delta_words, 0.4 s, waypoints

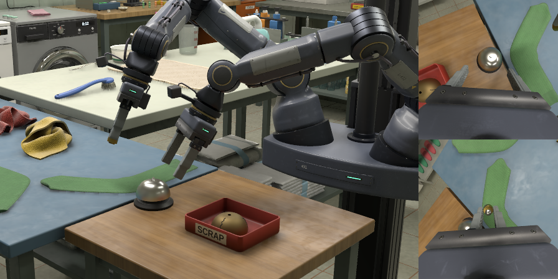R -210 454 1472, -35 90 -25, -16 21 97, 23. L -70 494 1374, -48 86 -16, -31 0 95, 90. Camera 581, 0 30 95, 100 -2 0

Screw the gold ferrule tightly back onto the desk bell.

R right 59 down 18 near 66 tipaway 10 ccw 8 tipright 11 close 10 L right 98 up 26 away 2 tipaway 1 ccw 4 tipright 1
